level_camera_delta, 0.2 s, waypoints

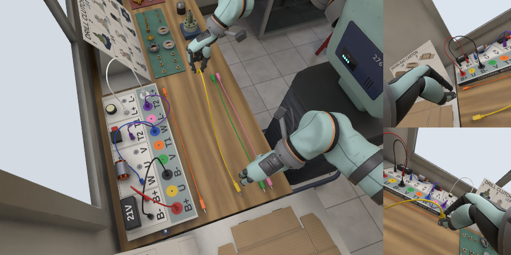R 4 555 475, 0 96 -28, -99 -4 -13, 1, tips 13 30 105, 13 50 106, 6 37 55. L 110 559 157, -22 97 11, 77 10 63, 0, tips 13 -29 104, 14 -46 106, 5 -36 60. Base. Camera 746, -3 89 45, 100 3 0

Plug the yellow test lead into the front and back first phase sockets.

R500500500500500500499t501509498i501491497m500500500 L500511502488502491511t500506501i499491499m500500502 B500500500
